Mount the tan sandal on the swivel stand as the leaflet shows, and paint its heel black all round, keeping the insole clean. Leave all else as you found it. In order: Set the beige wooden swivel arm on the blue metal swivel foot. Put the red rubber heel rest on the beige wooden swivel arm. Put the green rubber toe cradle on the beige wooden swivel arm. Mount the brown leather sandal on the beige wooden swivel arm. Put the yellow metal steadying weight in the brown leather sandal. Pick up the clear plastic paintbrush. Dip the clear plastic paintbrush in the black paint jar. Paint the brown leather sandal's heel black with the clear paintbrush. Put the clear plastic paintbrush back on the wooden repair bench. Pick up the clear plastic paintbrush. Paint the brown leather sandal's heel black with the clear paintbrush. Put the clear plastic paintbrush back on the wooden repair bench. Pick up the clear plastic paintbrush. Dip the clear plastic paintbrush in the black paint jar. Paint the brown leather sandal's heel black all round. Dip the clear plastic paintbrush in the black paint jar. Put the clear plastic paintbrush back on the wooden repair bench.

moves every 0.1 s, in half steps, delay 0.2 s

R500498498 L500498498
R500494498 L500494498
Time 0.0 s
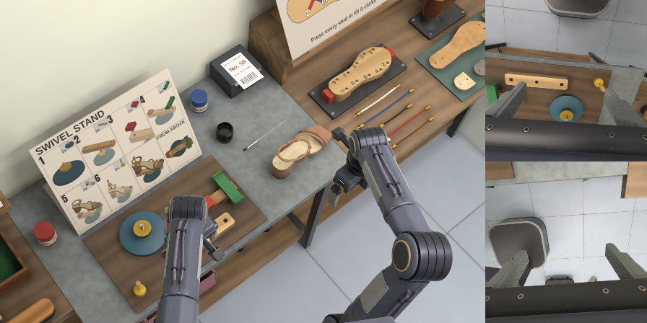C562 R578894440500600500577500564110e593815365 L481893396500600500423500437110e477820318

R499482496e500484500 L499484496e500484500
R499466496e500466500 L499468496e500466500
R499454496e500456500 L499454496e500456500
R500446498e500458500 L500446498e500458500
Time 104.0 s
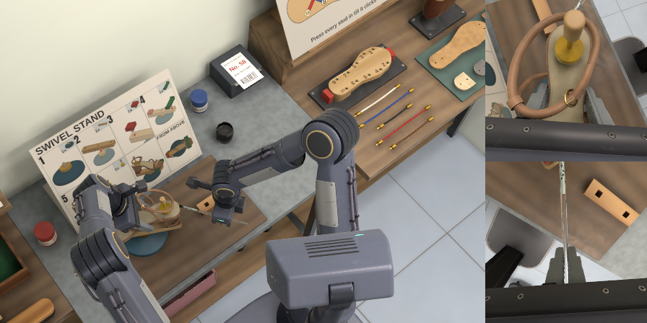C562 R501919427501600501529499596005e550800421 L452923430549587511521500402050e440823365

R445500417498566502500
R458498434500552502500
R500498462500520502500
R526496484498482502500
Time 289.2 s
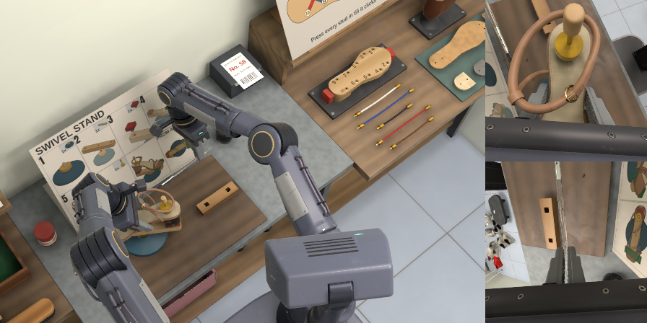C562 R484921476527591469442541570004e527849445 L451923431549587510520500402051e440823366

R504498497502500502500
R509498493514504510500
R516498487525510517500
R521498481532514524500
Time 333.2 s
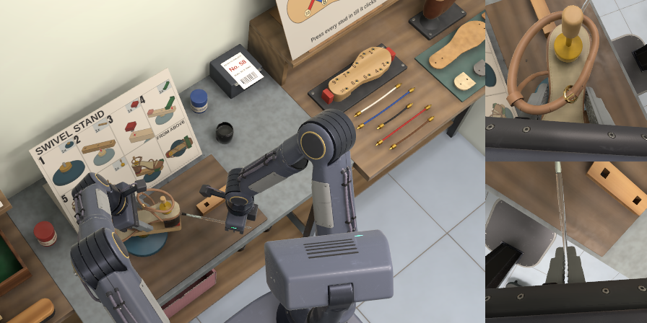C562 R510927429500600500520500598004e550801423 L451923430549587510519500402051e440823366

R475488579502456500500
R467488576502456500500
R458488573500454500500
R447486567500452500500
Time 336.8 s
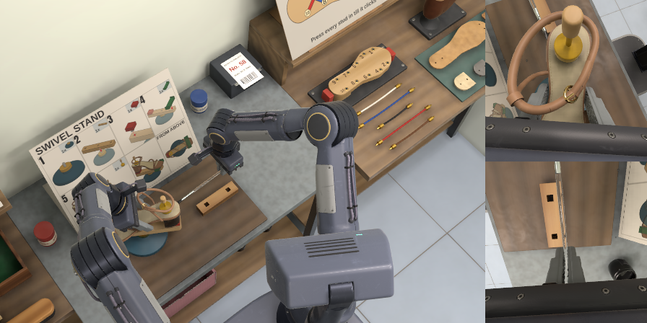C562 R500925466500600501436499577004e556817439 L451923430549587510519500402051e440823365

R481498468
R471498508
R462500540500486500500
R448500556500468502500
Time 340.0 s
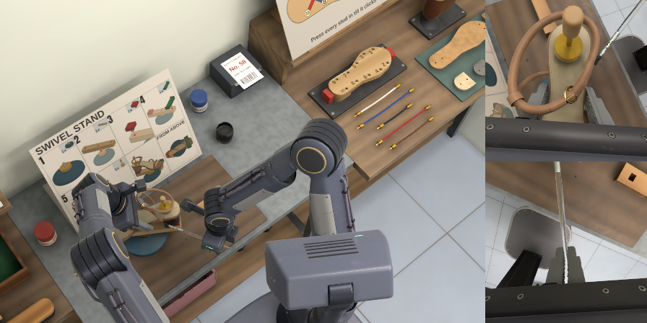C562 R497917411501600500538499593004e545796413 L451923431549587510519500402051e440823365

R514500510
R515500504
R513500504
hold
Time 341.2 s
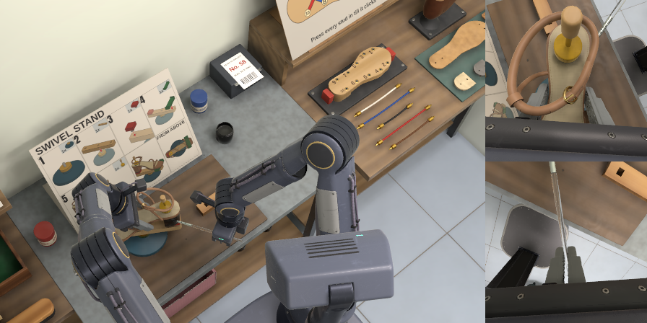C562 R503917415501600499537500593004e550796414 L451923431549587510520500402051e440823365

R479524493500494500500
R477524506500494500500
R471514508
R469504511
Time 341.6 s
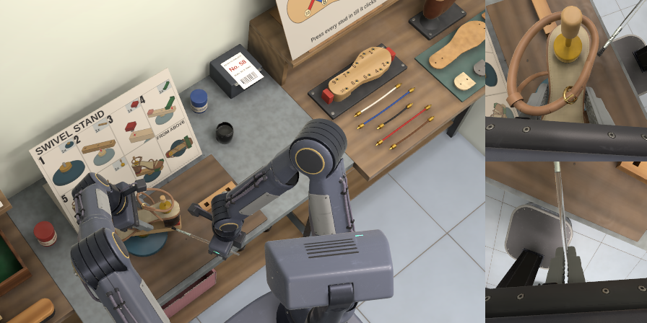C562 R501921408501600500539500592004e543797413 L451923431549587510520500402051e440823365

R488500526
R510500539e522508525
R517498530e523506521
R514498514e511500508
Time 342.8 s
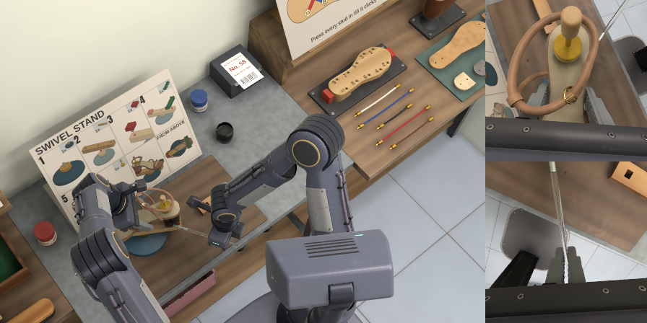C562 R501923414501600499538501593004e543799417 L451923431549587510520500402051e440823365

R549496555498466500500
R547496572500462500500
R536494578502464500500
R524494579502466500500
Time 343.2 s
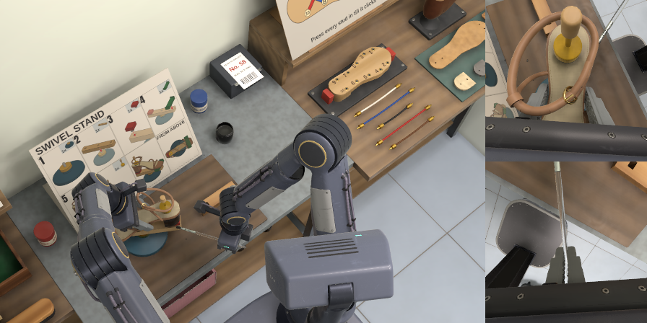C562 R507923415500600500527500596004e548798417 L451923431549587510519500402051e440823366

R512494583500464500500
R503496587500464500500
R491496586500464500500
R480496580502466500500
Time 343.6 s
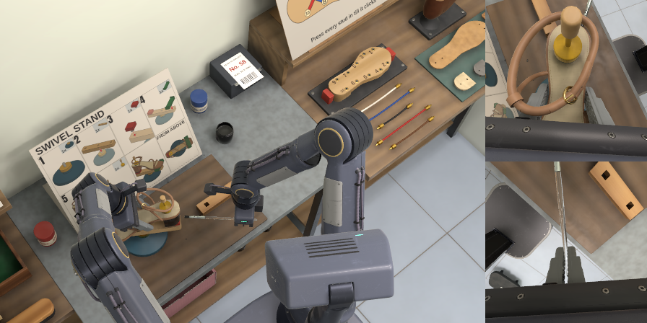C562 R513922433500600500501500600004e559800423 L451923431549587510519500402051e440823365

R467496576502466500500
R456494571502464500500
R445494565500462500500
R440494556500464502500
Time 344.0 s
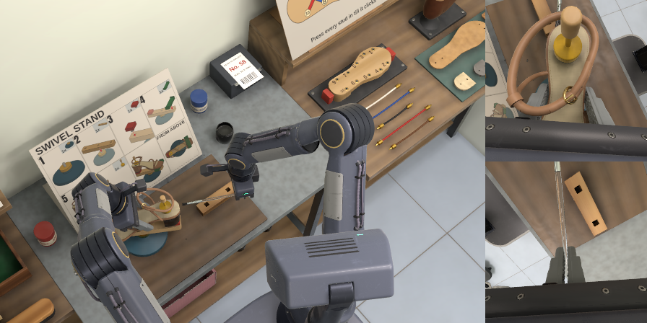C562 R509921450501600500476500597004e560807430 L451923431549587510519500402051e440823365

R437494554502464502500
R442496555502466502500
R447496552500470500500
R455496547500474498500
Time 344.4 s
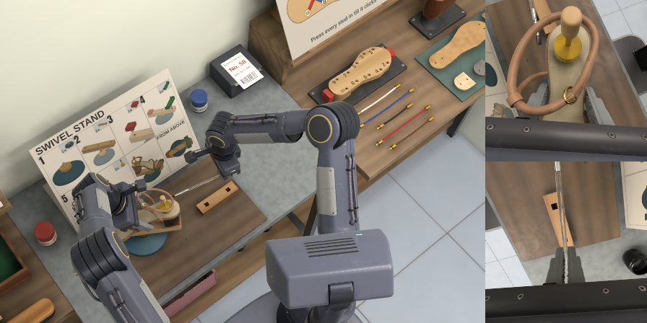C562 R499921462501600500454500589004e554815437 L451923431549587510519500402051e440823365

R470498531491484491500
R484500517481494483500
R490502512472500478500
R489502510468500473500
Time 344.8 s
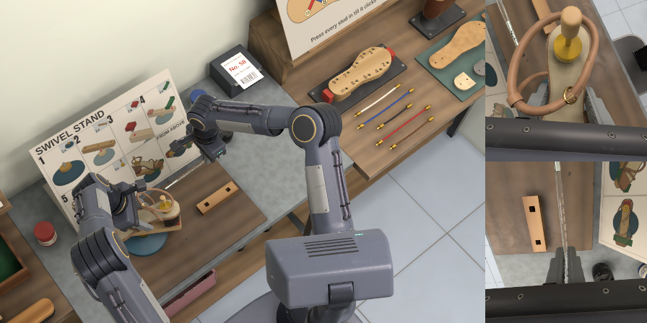C562 R488920474504600497436504577004e547824442 L451923431549587510519500402051e440823365

R491502509470500474500
R491500505476500477500
R496498503486502486500
hold
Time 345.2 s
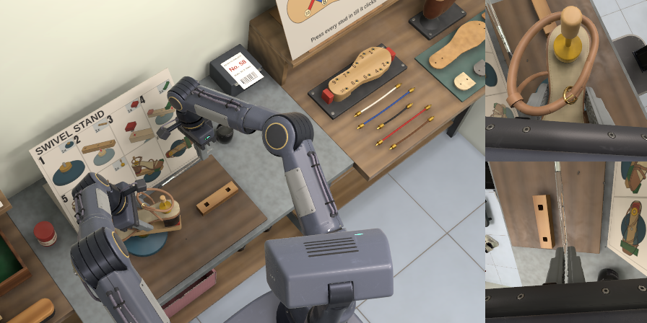C562 R485921476521595476439532572004e533840445 L451923431549587510519500402051e440823365

hold
R502498498500500500500
hold
hold
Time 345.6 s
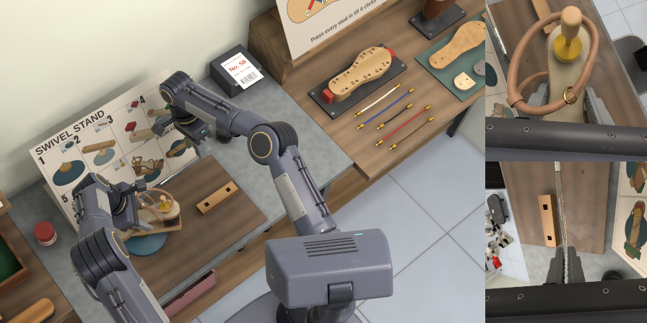C562 R485921477526592470442540571004e527847445 L451923431549587510519500402051e440823365

R491496491503500506500
R475494483508502511500
R451488471515508522500
R431484458521510533500e536438495
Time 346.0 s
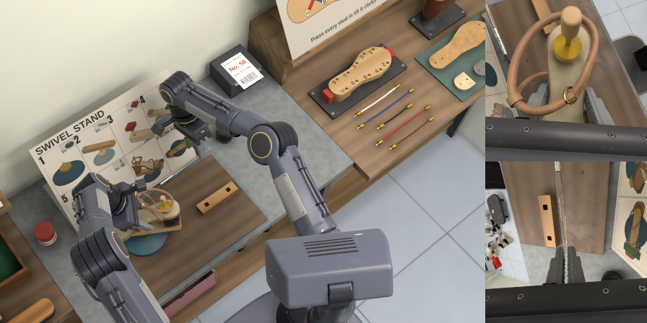C562 R484921476525592470441539571004e527846444 L451923431549587510519500402051e440823365

R420482451526512539500e537436490
R420484453524512537500
R440488464518508528500
R463492479511506519500
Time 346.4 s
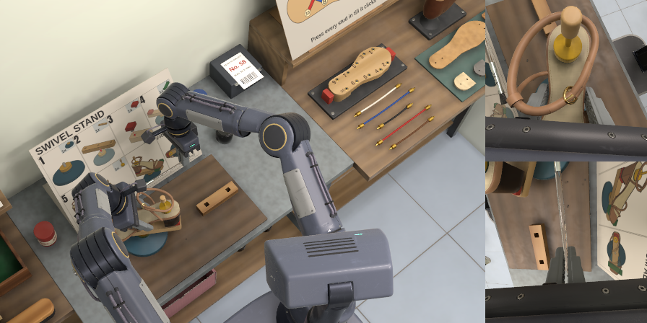C562 R471918469504598483440516579004e533834443 L451923431549587510519500402051e440823365

R484496490
hold
hold
hold
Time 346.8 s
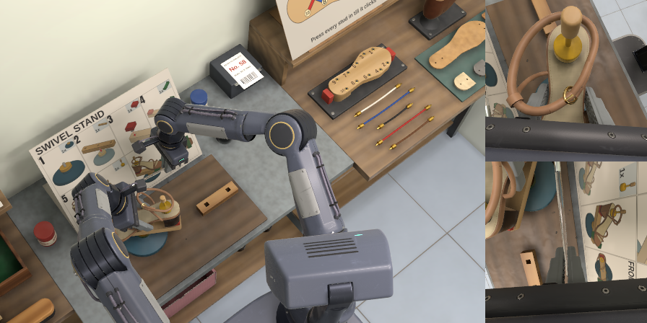C562 R462917464489599492443500582004e535829441 L451923431549587510519500402051e440823365

R519496493502504500500
R538496486502510498500
R567496476501518496500
R588496467501526494500
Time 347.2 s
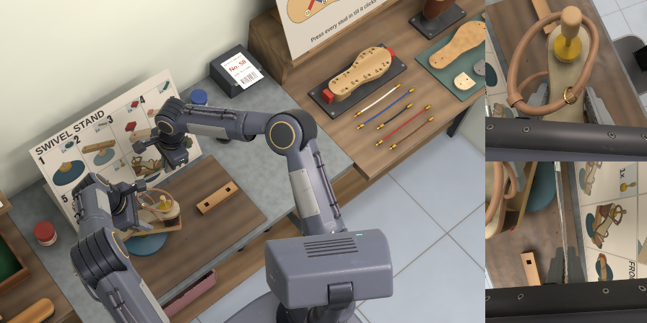C562 R463916464489599492444500583004e536828441 L451923431549587510519500402051e440823365

R605494458501532494500
R616494452501534492500
R614494451501534492500
R616494448503536491500
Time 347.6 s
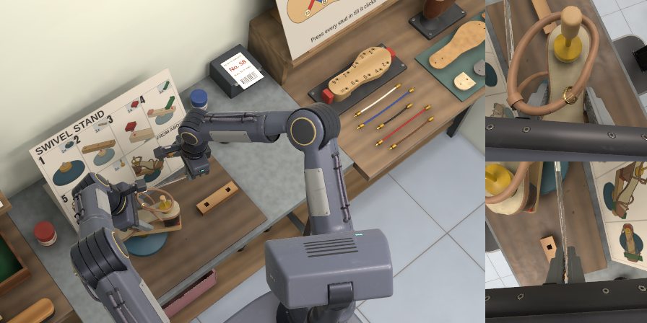C562 R480916457491600496460500591004e548816437 L451923431549587510519500402051e440823365

R611494447503536491500
R605494446501536492500
R585496447501540496500
R557496449504542499500
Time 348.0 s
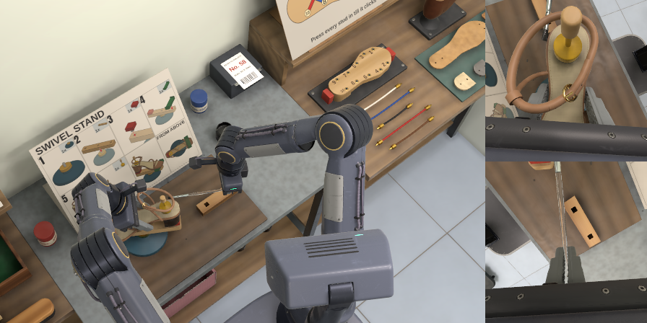C562 R504915447496600499485500599004e560803426 L451923431549587510519500402051e440823365

R519498449505546505500
R490498449506552511500
R468500450508556515500
R457500454509556517500
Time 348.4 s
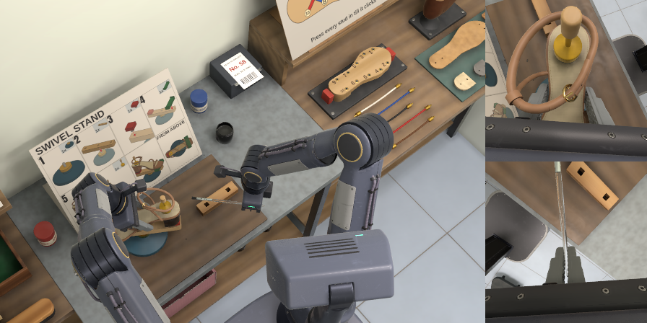C562 R517914436496600503516498599004e566796417 L451923431549587510519500402051e440823365

R445500460509554517500
R440500463509556519500e437488469
R439498469509552517500e430490464
R442498476508548515500e429494460
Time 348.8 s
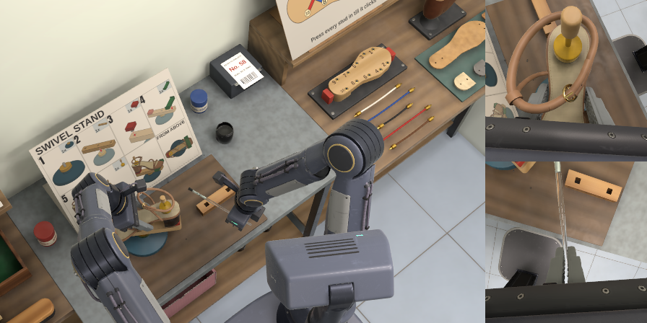C562 R508915427488598512554496584004e559792410 L451923431549587510519500402051e440823365

R453498485508538511500e442498464
R468498489505526509500
R485498494
R495498497500504502500
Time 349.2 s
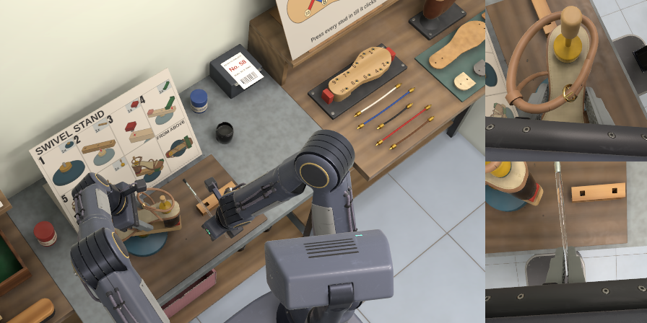C562 R496915422484596523579499561004e545791402 L451923431549587510519500402051e440823366

hold
hold
R523484489486496488500
R545468477472490478500
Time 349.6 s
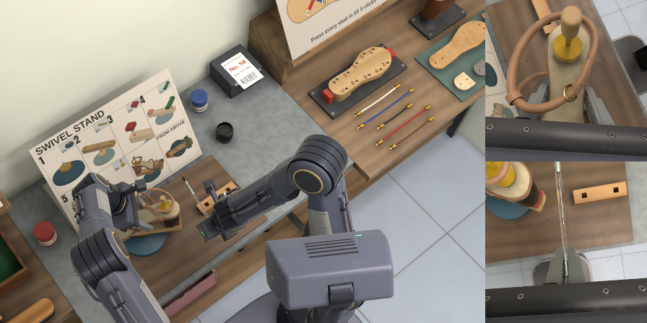C562 R494914421483595525583500556004e542791400 L451923431549587510519500402051e440823365

R556462467466482475500
R554472457468478474500
R542500445479472483500
R527530439491466493500
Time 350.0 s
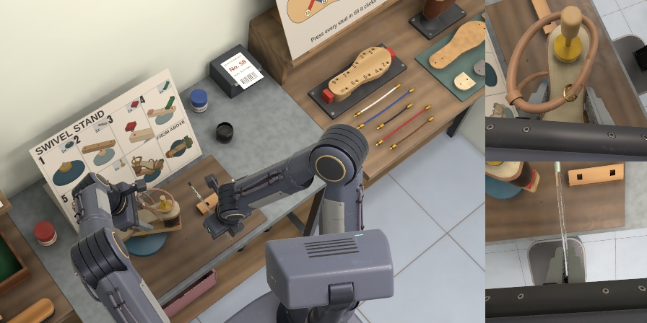C562 R501909417494599509579499562004e555791407 L451923431549587510519500402051e440823365

R499550450498456498500
R468556474500452500500
R460554502500454500500
R465544523500464502500
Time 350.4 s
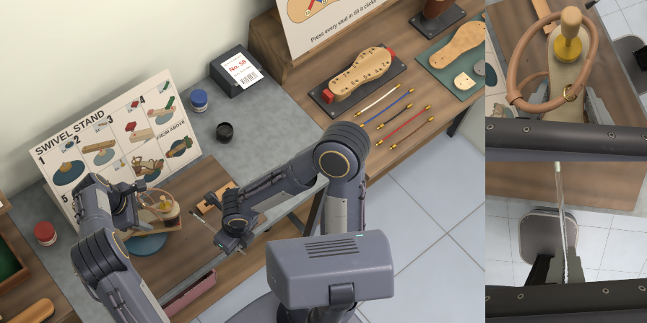C562 R506914407501600500561500579004e552793410 L451923431549587510519501402051e440823365

R465526523500478502500
R468508517
R488498526
R510498539
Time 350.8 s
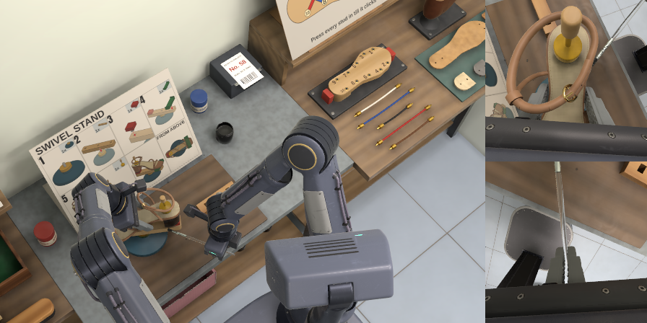C562 R498924410501600500538500593004e540800416 L451923431549587510519500402051e440823365

R519498532
R517500516
R515500504
R517500504
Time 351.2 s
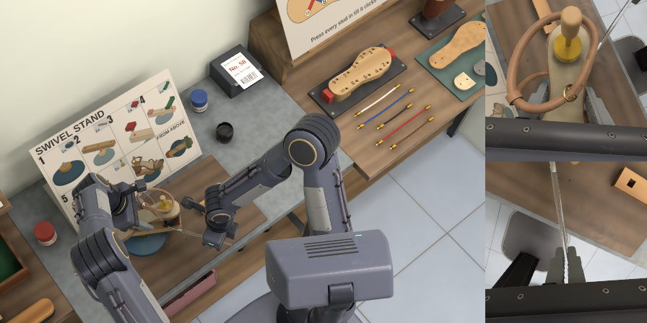C562 R497923416500600499535501594005e542801419 L451923431549587510520500402051e440823365

R517500504
R519500503
R517500506500504500500
R519500503
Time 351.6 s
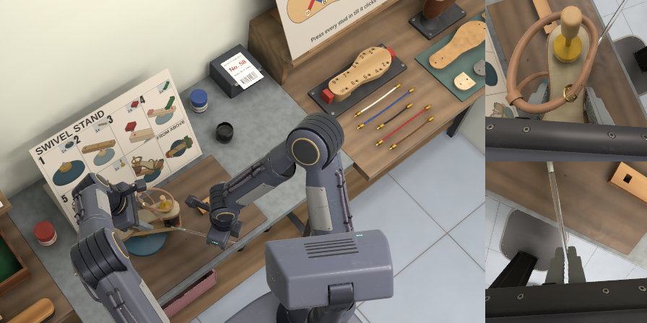C562 R500924416500600500535500594005e544800419 L451923431549587511520500402051e440823365

R517500477502510500500
R515498453502514500500
R520498475502502500500
R531496518500482500500
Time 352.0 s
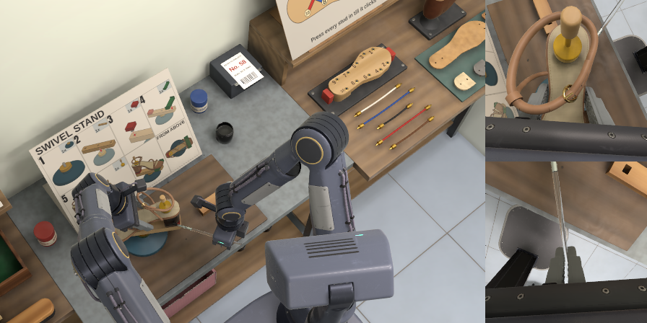C562 R504924415501600499537501593004e545799419 L451923431549587510520500402051e440823365

R537496555500470500500
R535496574500464500500
R528496577500464500500
R517494576500466500500
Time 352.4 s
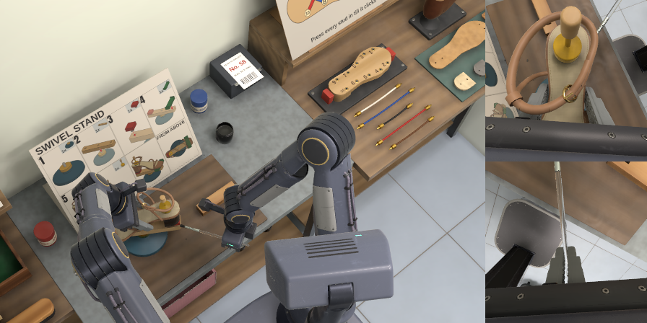C562 R508924415500600500531500595004e550798419 L451923431549587510520500402051e440823366

R506494580502466500500
R496494581502466500500
R486494579500466500500
R476496572500466500500
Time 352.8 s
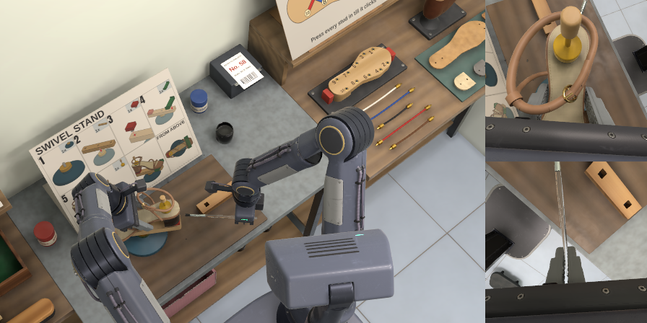C562 R513923434500600500503500600004e559802425 L451923431549587510519500402051e440823365

R466496570502466500500
R457496567502464500500
R450494558500464500500e483542537
R444494555500464502500
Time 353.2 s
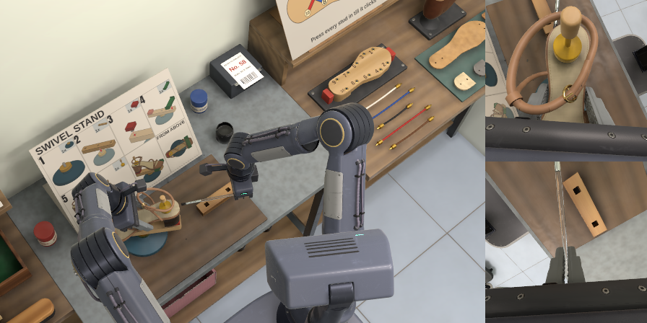C562 R508922451501600500478500597004e560808431 L451923431549587510519500402051e440823365

R442494555502462502500
R440494558502462500500
R444494555502466500500
R456496547500474500500
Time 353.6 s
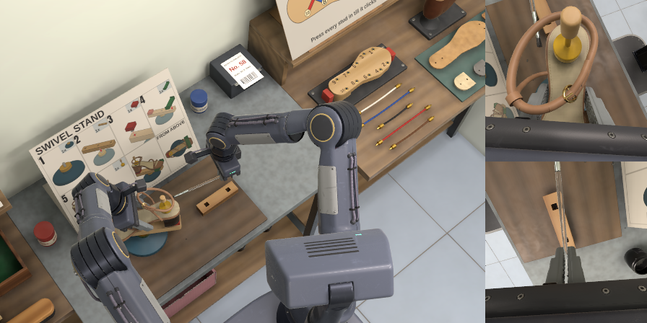C562 R497921463500600500452500588004e555816438 L451923431549587510519500402051e440823365

R473498534491484493500
R485500518479494483500
R489502510472500476500
R489502508470500472500
